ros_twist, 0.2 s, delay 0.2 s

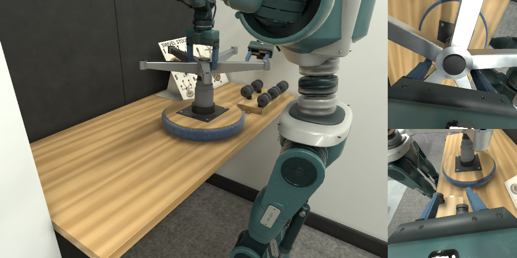R 301 -415 194, -3 86 -52, 100 6 5, 64. L 392 -100 247, 0 0 -100, -100 10 0, 93. Base. Camera -108 818 507, 45 -77 -45, -86 -50 1

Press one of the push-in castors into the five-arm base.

right_twist: {linear: {x: -0.111, y: 0.026, z: 0.099}, angular: {x: 0.05, y: -0.25, z: -1.04}}
right_gripper: {position: 0.064}
left_twist: {linear: {x: -0.001, y: 0.093, z: 0.127}, angular: {x: -0.01, y: 0.00, z: 0.16}}
left_gripper: {position: 0.093}
cmd_vel: {linear: {x: 0.000, y: 0.000}, angular: {z: 0.00}}
